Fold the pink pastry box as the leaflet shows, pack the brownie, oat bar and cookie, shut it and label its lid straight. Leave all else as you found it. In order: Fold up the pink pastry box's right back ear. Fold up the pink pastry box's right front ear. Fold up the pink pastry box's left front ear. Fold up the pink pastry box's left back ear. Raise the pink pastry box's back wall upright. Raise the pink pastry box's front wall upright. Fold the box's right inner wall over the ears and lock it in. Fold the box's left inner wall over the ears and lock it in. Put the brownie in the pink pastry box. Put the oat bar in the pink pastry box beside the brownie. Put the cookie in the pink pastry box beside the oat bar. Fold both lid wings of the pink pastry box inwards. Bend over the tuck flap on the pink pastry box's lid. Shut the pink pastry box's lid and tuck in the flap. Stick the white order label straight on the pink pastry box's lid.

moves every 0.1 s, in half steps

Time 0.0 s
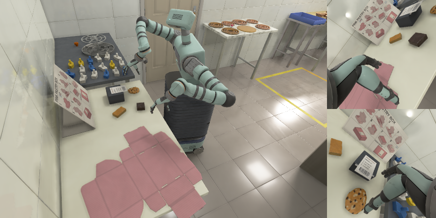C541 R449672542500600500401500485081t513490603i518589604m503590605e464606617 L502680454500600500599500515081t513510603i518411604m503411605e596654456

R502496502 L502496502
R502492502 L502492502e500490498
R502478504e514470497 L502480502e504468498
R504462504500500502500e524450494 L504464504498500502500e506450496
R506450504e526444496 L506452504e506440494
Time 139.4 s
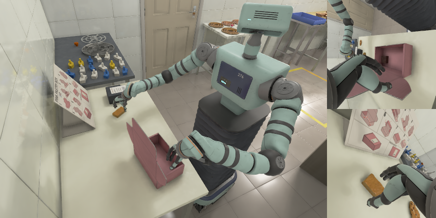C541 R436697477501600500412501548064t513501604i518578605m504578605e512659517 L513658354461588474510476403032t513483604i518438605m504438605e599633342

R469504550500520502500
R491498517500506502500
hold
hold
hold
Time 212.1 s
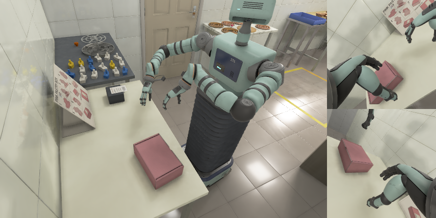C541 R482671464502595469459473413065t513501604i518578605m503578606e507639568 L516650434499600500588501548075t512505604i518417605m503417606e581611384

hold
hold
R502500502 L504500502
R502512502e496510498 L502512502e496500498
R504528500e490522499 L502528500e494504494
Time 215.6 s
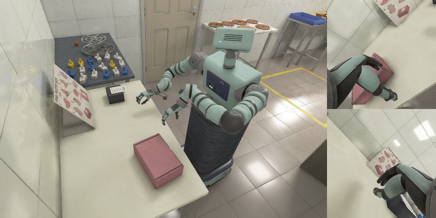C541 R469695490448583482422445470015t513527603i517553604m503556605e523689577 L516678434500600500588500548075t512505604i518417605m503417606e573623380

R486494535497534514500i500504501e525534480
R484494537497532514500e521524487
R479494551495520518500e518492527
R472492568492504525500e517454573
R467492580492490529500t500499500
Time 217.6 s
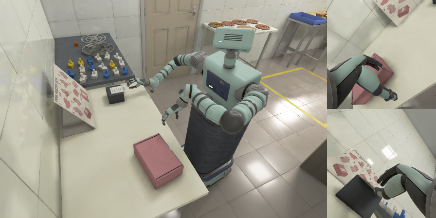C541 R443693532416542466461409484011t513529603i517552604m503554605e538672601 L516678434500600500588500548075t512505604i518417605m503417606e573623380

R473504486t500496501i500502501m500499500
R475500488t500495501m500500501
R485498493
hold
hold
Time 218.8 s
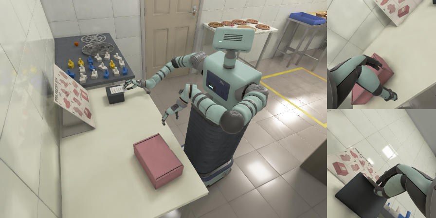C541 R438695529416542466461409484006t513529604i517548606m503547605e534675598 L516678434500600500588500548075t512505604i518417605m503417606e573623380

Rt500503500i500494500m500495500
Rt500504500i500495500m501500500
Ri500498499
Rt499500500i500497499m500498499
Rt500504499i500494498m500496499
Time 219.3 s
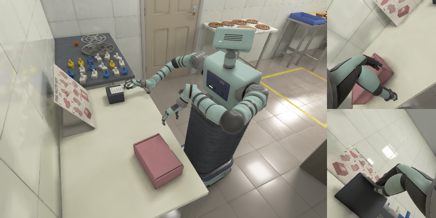C541 R438694529416542466461409484000t513532605i518544606m503545605e534675598 L516678434500600500588500548075t512505604i518417605m503417606e573623380

Rt500506498i500494498m500496499
R502498500
hold
R502494500 L502496496500502500500t500495501i500505501m500502500
R502474500t501506498 L496498470502514500500t500490501i500510501m500508500
R504450500e493468515 L490502443502528500500t500487500i500513500m500511499
R506436500 L489504431504534502500t500489500i500511500m500511500
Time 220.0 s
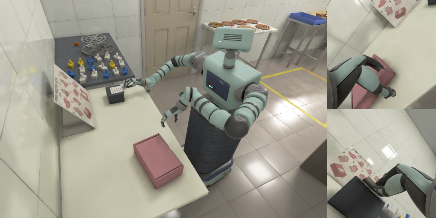C541 R438689529416542466461409484000t514532604i518541605m504543605e533671599 L515678427500600501592499538058t512496605i518426606m503425605e579627374

R508434499 L491502430504534502500t500490500i500510500m500512500
R506436500500500500500 L491500430502536500500
R502436502e489458511 L487502433502536500500t501492499i500505499m500502499
R502438500e489456511 L485504433504534500500t500501500i500503500m500502500
R504440496e491460509 L487504431502534500500t500497500i500503500m500504500
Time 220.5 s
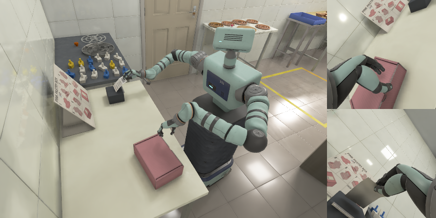C541 R438671529416543466460410484000t513532604i518541605m504543605e531657604 L510680407502600505600498503037t513486605i518437605m503436605e597635364

R511450481e486470501 L489502431502536502500t500492499i500506499m500503500
R521460460t500506498i499499499e482484495 L489502431502536502500t502478495i499514497m500507498
R534476434500498502500e473510482 L487502431502534500500t500499500i499500500m500501500
R542492411500496500500e462528468 L487502433502536500500i500495501
R546498403500496500500e457544457 L487504433502536500500
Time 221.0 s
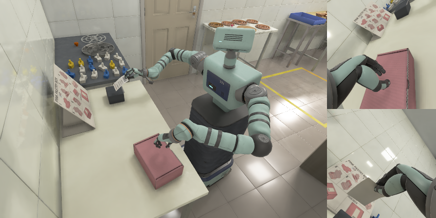C541 R445665515417542465461409484000t513532604i517541605m504543605e525658600 L507681389503600507596499473024t513478604i517442605m503440605e599638364

R545500401500496500500e458556449 L487502433502534500500
R545500401500494500500e460562439 L487502433502534500500
R547498401e463564430 L487502433502536500500
R548498403500496500500e465564420 L487502433502536500500
R546498403500494500500e470560414 L490500439502532500500
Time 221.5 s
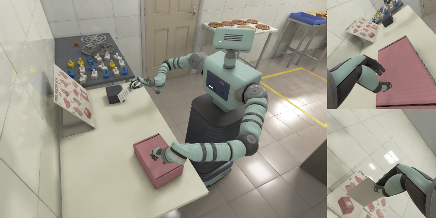C541 R457665488418542463461409482000t513532604i517541605m504543605e515675582 L503682370506599509582500442030t513481604i518439605m503439605e588643369

R546500403500494500500e476558407 L496500464500518500500
R546498403e479550401 L499498490498506500500
R547498401500496500500e485544397
R548498403500494500500e491538396
R546500403500494500500e497530398
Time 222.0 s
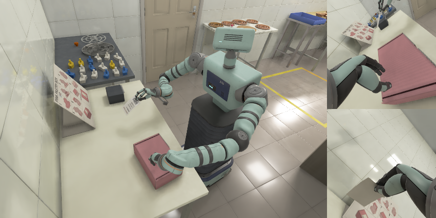C541 R469666460419543460462409481000t513532604i517541605m504543605e510689555 L502683365507599509576500435030t513481604i518439605m503439605e582642372

R546500403e501522398
R546500403498496500500e505514397
R546500403500494500500e509510401
R546498403e514504403
R546498405500496500500e518496405
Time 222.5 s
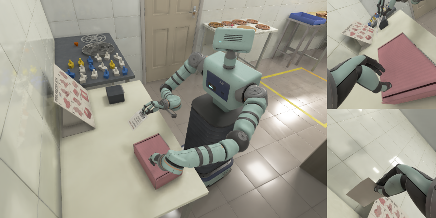C541 R482667432420542457463409479000t513532604i517541605m504543605e513694526 L502683365507599508576500435030t513481604i518439605m503439605e582642372

R544500405500494500500e522490410
R544500405e526486412
R544500407498496498500e528480412
R544500405498496498500e530474414
R544500405500494500500
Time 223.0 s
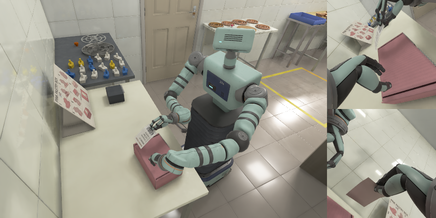C541 R494667404422542454464409479000t513532604i517541605m504543605e521689501 L502683365507599508576500435030t513481604i518439605m503439605e582642372

R540500413e529462424
R525498448e515470453
R505496486500498498500
hold
hold
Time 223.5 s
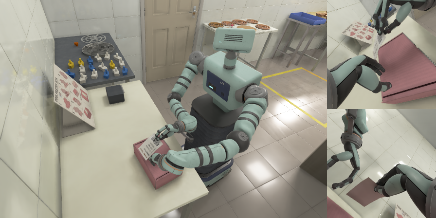C541 R500667392423542453464409478000t513532604i517541605m504543605e525684490 L502683365507599509576500435030t513481604i518439605m503439605e582642372

hold
hold
R500498504 L504496504
R498498506 L503496508
hold
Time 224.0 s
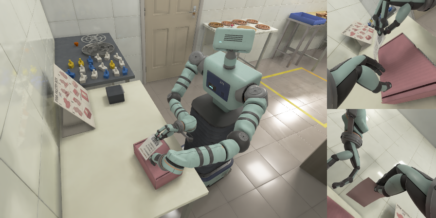C541 R499668392423542453464409477000t513532604i517541605m504543605e525684490 L502683366507599509576500435030t513481604i518439605m503439605e582642372

L502496504
hold
hold
R504516504496504498500e504500496 L502496504
R511532507494508496500e510502493
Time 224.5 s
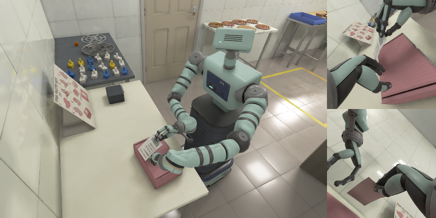C541 R500671392422542454463409480000t513532604i517541605m504543605e525684490 L502683366507599509576500435030t513481604i518439605m503439605e583642372

R519534513496506496500e506504500
R525532516e502506506
R525534518e505512510 L497498510
R521536517e509516509 L493500516
R519538515e507512508 L491500521
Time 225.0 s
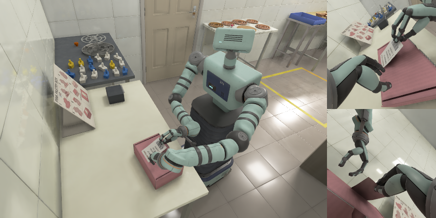C541 R506681396422543454461410482000t513533604i517541605m504543605e527687492 L501684367507599508576500436030t513481604i518439605m503439605e582643372

R517536511e502504504 L489500521
R509522507 L489500519
L491500517
hold
L500496506
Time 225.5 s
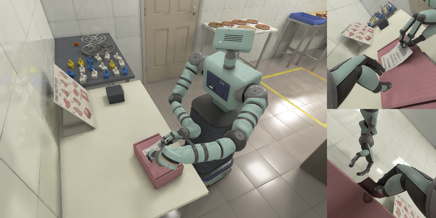C541 R507686397422543454461410482000t513533604i517541605m504543605e528688493 L498684371507599508576500435030t513481604i518439605m503439605e580643374

hold
hold
hold
hold
R502496504 L502496506
hold
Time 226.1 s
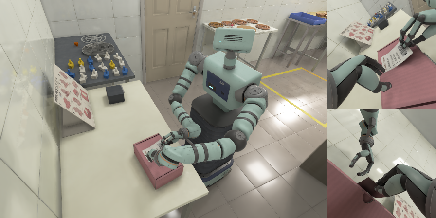C541 R508686397422543454461410482000t513533604i517541605m504543605e528688493 L498684371507599509576500435030t513481604i518439605m503439605e580643373

Rt500507497
hold
hold
L482498535
R502498502 L462500565
R500500504500502500500 L459502571
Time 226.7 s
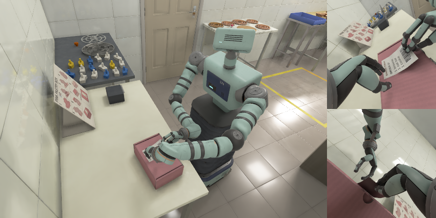C541 R508686397422543455461410482000t513533604i517542605m504543605e528688493 L494685377507599509576500435030t513481604i518439605m503439605e577644376

R500502504 L468506560
L482512537
L493516516
R502496502 L500520506
L502518504
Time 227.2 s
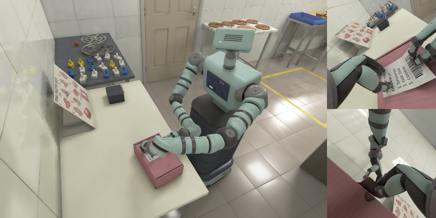C541 R508686397421543455461410482000t512533604i517542605m504543605e528689493 L489689386507599508576500435030t513481604i518439605m503439605e573646379

Rm500497498 L502510504
hold
hold
R498496500504500494500t501505498i500499499m500498499e494494496 Lm501499502
R496494500507500487500t500502500m500499500e490488495
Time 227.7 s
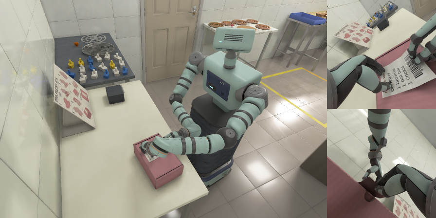C541 R508686397422545456459411481000t512533604i517542605m503543605e528688492 L489690386507599509576500436029t512482604i518439605m503440604e573647380

R494494500509500483500t500499500i500501500m500501500
R494492500509500483500t500499500i500502501m500502500e492488495 Lm500498502
R496492500509500485500t500498500i500503501m500503500e491488493 L504506502m500497502
R496492500509500485500t500498500i500505501m500503500
R496494500509500485500t500494500i500508500m500507500
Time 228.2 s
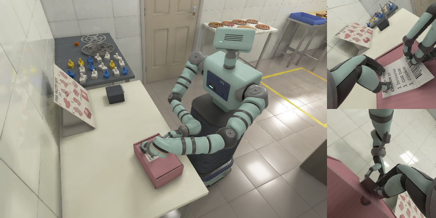C541 R507686396430559460447420473002t513530604i517543606m503546605e526686491 L489690386506599509576501436029t513482604i518439605m504441604e573647380

R498494500509500485500t500491500i500508499m500508500
R509494507t500491500i500510499e496496496 Lm500496502
R521496515502500498500t500493500i501507500e494498500 Lm500496503
R529494518t499496500e500504504
R529494518t499497500e506508506 Lt499500500m499495503
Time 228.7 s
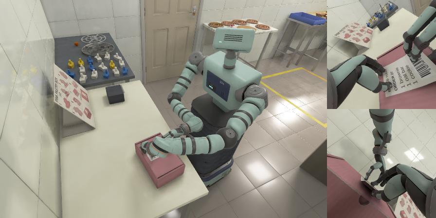C541 R510686398434566463442425470022t513519604i518553605m503553605e526686491 L489690386506599509576501436029t513482604i518439605m504441605e573647379

R519496513t500501500
Rt500505500 Lm499494502
Rt500506500
Rt500505500
Lm500493502
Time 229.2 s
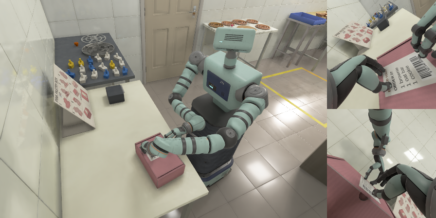C541 R512685400434566463442425470017t513524604i518554605m503553605e527687492 L489690386506599509576501435029t513482604i518439605m503441605e573647380

hold
hold
R498500500 Lm499493503
hold
R500498502 Lt499501500m499492503
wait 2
